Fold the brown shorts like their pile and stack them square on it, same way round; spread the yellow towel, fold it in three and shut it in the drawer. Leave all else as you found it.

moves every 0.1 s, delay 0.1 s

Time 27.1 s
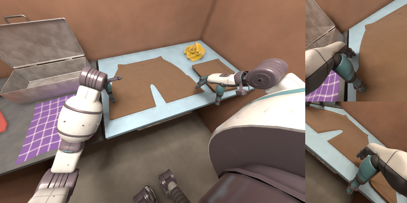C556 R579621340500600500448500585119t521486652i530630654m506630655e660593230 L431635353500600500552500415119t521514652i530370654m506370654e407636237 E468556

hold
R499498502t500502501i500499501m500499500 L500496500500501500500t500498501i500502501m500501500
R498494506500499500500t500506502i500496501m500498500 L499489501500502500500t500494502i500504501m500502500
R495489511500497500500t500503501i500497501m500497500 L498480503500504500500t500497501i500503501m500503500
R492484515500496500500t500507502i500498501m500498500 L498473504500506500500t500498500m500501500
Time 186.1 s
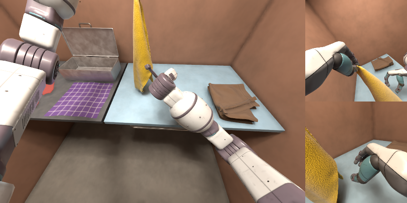C549 R515604384471569567584485552042t521527653i530589655m506589655e593631283 L483510403550587501414550498000t519445651i529433654m506434654e402549328 E503549

R487507510504511508500
R487507510504511508500
R488505510504510507500
R489505509503508506500
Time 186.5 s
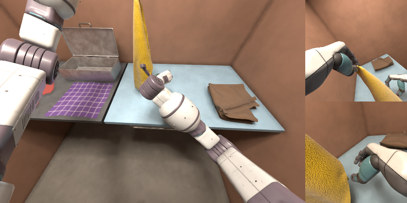C549 R509607388475561575593493537042t521527653i530589655m506589655e581635284 L483510403550587501413550498000t519445651i529433654m506434654e402549328 E503549

R492504507502506505500
R495503505502505504500e490501502
Re496499502
hold
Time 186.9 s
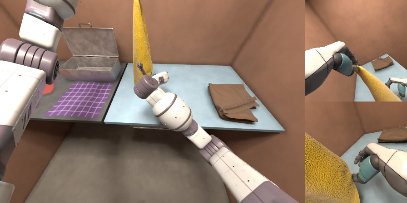C549 R506608391477557579596498529042t521527653i530589655m506589655e573636285 L483510403550587501414550498000t519445651i529433654m506434654e402549328 E503549

hold
hold
hold
hold
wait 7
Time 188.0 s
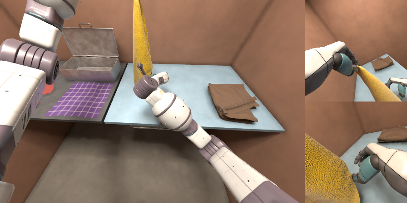C549 R506608391477557579596498529042t521527653i530589655m506589655e573636285 L483510403550586501414550498000t519445651i529433654m506434654e402549328 E503549

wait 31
R500502501
R499503502
R499505503
R498506504
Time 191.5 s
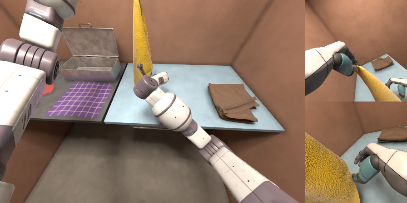C549 R506609392477557579596498529042t521527653i530589655m506589655e573636285 L483510403550586501414550498000t519445651i529433654m506434654e402549329 E503549

R498507506
R498508507
R498508507
R498507507
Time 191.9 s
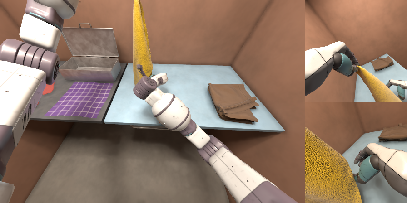C549 R506612394477557579596498529042t521527653i530589655m506589655e572637285 L483510403550587501414550498000t519445651i529433654m506434654e402549328 E503549

R498505508
R498505508
R497505508
R497505509e498497504
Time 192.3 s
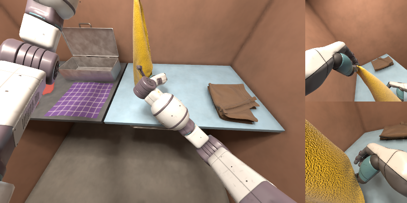C549 R505614397477557579596498529042t521527653i530589655m506589655e571637285 L483510403550587501414550498000t519445651i529433654m506434654e402549328 E503549

R497504510e499496505
R498503510
R498503509
R498501508
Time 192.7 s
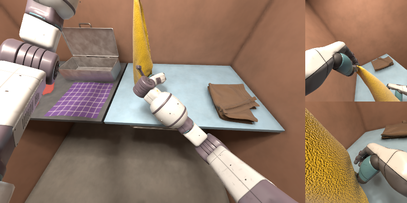C549 R504616401477557579596498529042t521527653i530589655m506589655e570636287 L483510403550587501414550498000t519445651i529433654m506434654e402549328 E503549

R498501506
R499501504
hold
hold
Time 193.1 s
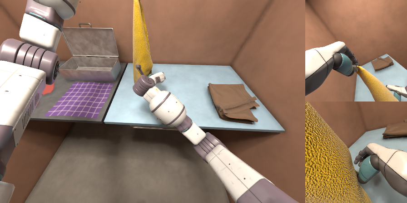C549 R503617404477557579596498529042t521527653i530589655m506589655e569635288 L483510403550586501414550498000t519445651i529433654m506434654e402549328 E503549

Rt500503500i500498500m500498500
Rt501505499i500497499
Rt500502500i500498500
Rt500501500
